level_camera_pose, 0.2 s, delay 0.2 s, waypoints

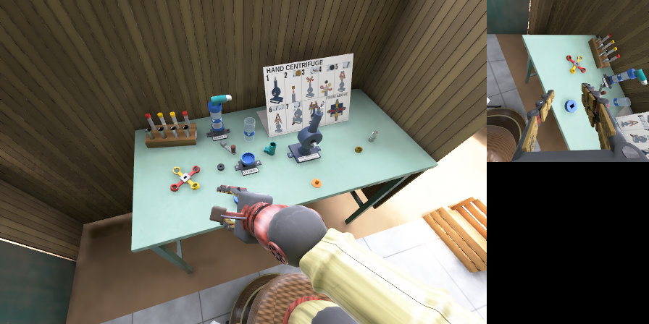R -48 501 225, -45 74 50, 13 -50 86, 61. Base. Camera 711, 0 81 59, 100 0 0
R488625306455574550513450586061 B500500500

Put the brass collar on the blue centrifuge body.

R511629320473578557501441581042
